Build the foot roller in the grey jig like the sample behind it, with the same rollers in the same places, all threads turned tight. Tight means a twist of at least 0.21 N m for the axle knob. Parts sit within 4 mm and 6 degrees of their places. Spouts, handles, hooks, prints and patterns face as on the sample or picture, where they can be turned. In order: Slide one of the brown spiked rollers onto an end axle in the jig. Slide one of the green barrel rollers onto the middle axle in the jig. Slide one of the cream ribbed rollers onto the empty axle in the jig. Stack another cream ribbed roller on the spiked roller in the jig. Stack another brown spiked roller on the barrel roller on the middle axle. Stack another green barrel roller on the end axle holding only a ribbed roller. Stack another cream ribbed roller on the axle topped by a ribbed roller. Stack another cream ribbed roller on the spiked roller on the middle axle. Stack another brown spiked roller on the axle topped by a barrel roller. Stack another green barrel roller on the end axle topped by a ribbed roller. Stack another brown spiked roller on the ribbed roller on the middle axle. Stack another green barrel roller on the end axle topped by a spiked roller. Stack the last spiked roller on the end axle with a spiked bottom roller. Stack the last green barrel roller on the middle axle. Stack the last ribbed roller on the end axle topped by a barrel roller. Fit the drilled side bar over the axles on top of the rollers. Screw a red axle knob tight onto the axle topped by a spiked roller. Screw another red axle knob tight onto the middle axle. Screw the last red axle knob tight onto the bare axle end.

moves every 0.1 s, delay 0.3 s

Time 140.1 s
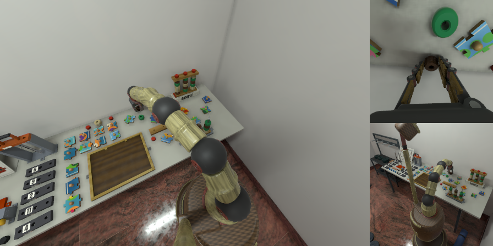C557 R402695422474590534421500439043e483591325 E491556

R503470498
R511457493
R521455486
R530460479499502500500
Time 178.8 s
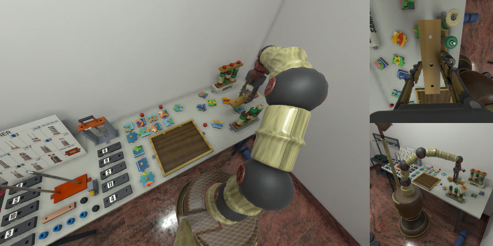C557 R598644400500600500546500411051e563548304 E491556

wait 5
R498498498
hold
hold
hold
R511498494
R524499487
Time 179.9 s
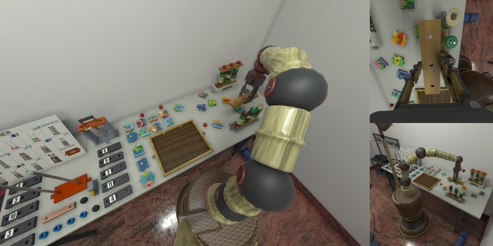C557 R598644399500600500546500411051e562548304 E491556

R536500480
R540500478
R535502481
R524505486
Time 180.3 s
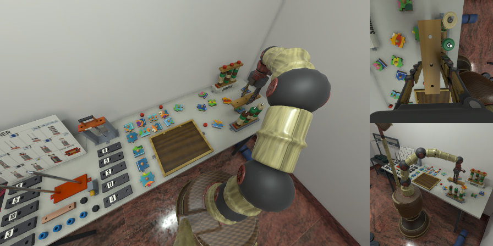C557 R603644397500600500546500411051e564548303 E491556

R512507492
R504505496
R500502499
R499499499
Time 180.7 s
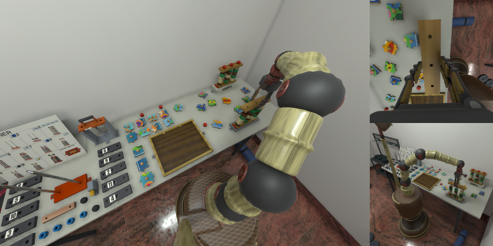C557 R617646390499600501546501411051e569548301 E491556

hold
hold
R499499499
R499500499
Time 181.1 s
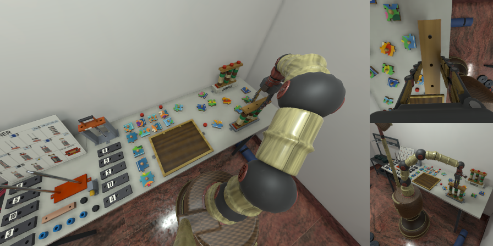C557 R618648389500600500546500411051e570549301 E491556

R499502499
R499502499
R499503499
R499503499
R499504498
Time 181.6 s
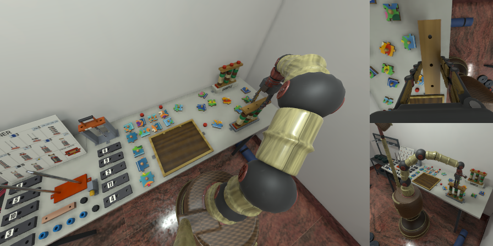C557 R618649389500600500546500411051e570549301 E491556

R499504498
R499503499
R499503499
R499504499
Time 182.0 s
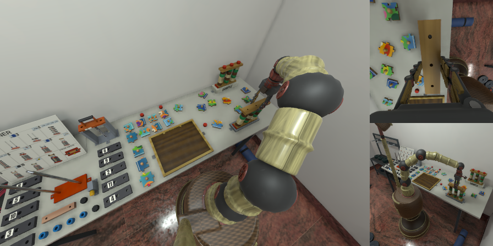C557 R618651389500600500546500411051e570550302 E491556

R499504498
R499503498
R499502499
R499501499
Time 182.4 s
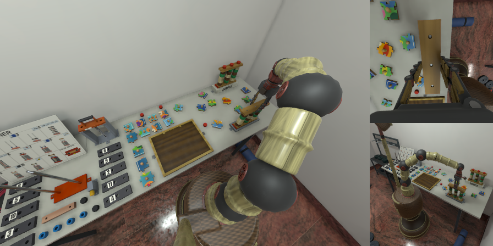C557 R618654390500600500546500411051e570550302 E491556

hold
hold
R499498499
hold
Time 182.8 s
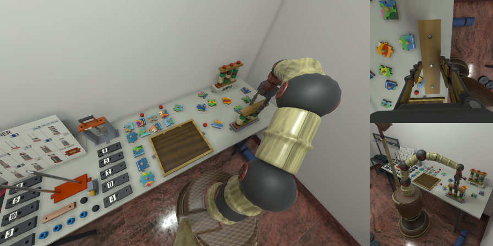C557 R618655390500600500546500411051e570551303 E491556

hold
hold
R499498499500500500519
hold
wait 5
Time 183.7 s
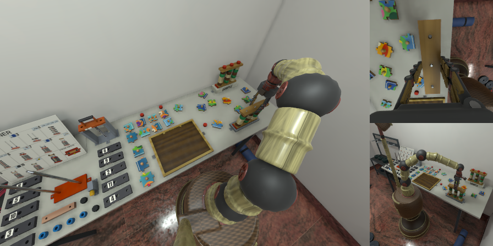C557 R618655390500600500546500411053e570551303 E491556

hold
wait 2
R498485498
R495472498500500500476
R484462498500503500500
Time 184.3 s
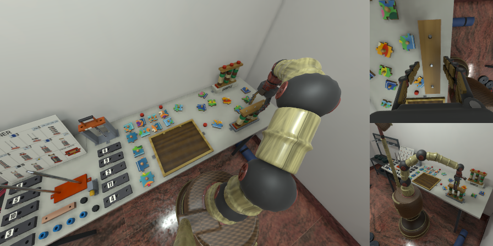C557 R618655390500600500546500411070e570551303 E491556

R470464497500507500500
R456472496500511500500
R447485495500514500500
R444498495500515500500
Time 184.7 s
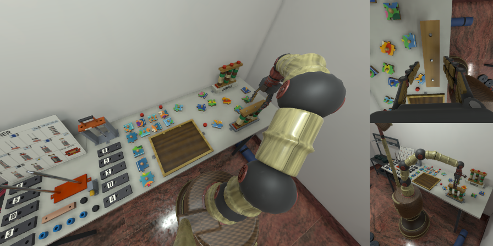C557 R615646389500600500544500410070e568548300 E491556

R445507495500514500500
R449518495499515501500
R453526496500517501500
R455533496500517501500
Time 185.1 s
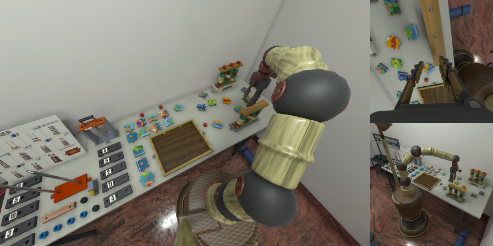C557 R596639388501600501527500404046e559542293 E491556

R455534496500515501500
R455535495500515501500
R456535496501515500500
R456536495500515500500
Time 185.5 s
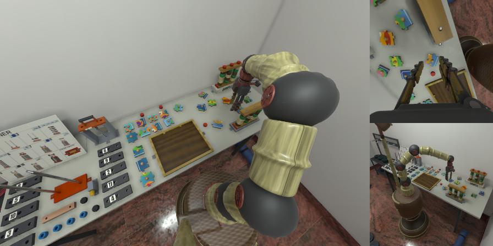C557 R575650387501600500504500400046e553542292 E491556

R457536495500515501500
R459534496500514501500
R463531496501513501500
R472523497501510501500
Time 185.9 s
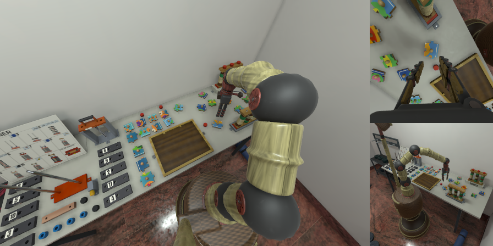C557 R557665385501600500483500402046e548545295 E491556

R482515498501506501500
R490507499500503501500
R495503498500502500500
hold
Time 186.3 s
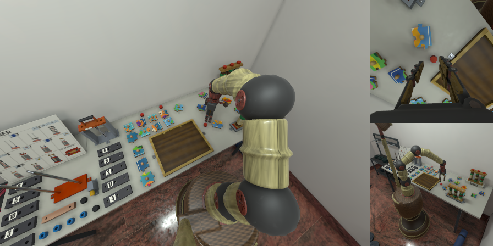C557 R542678384501600500465500406046e543549298 E491556

hold
R501498500
hold
hold
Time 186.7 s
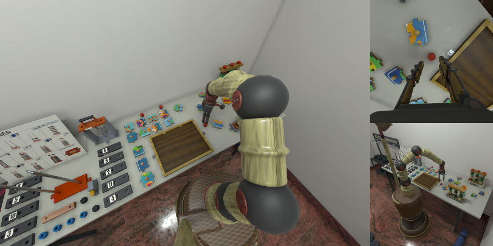C557 R539681384501600500461500408046e542550299 E491556

hold
R502498499
R503498500
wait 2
R500499499
